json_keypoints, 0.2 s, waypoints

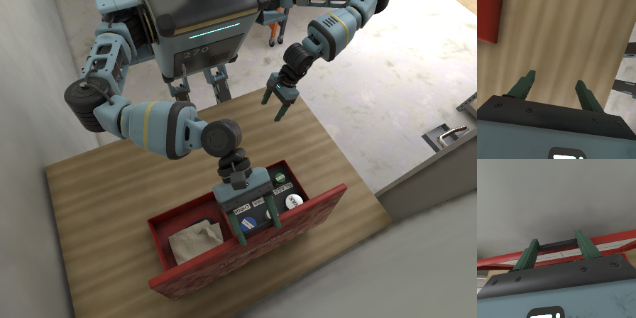R 765 -166 1132, 86 1 -52, 1 -100 -1, 70. L 377 121 919, 8 -34 -94, -100 -3 -7, 80. Base. Camera 838 -280 1690, -38 24 -89, 44 90 5
{"right": {"points": [662.8, -167.2, 1194.1, 765.2, -121.2, 1132.2, 765.7, -211.3, 1131.7]}, "left": {"points": [367.8, 161.5, 1031.8, 327.9, 119.6, 915.5, 427.1, 122.5, 922.9]}, "base": [0.0, 0.0, 0.000]}

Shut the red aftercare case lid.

{"right": {"points": [635.6, -168.5, 1194.5, 738.1, -125.0, 1132.4, 738.0, -211.1, 1131.6]}, "left": {"points": [365.7, 159.9, 1032.5, 327.3, 119.0, 915.4, 426.4, 122.0, 924.1]}, "base": [0.0, -0.1, 0.000]}
